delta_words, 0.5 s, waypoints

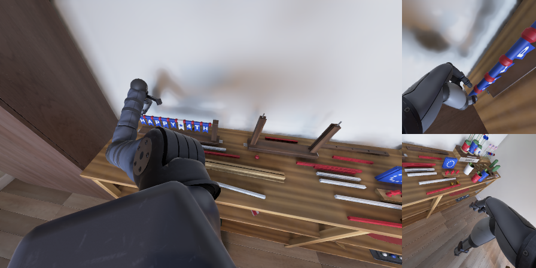R 502 310 -112, 0 100 0, 94 0 34, 96, tips 15 -12 123, 21 106 124, 4 106 125, -13 107 122, -28 104 102. L -345 492 650, -48 87 -14, -17 -24 -96, 11, tips 15 -27 125, 15 -62 126, 6 -44 66, -10 -42 58, -21 -41 53. Base. Head 70 46. Camera 1487, 0 72 70, 100 0 0

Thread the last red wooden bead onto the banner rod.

R right 0 L right 186 up 42 near 58 tipaway 9 ccw 10 tipright 17 open 12t500506499i500489499m500501508r500501507l500501505 B500500500 E499500
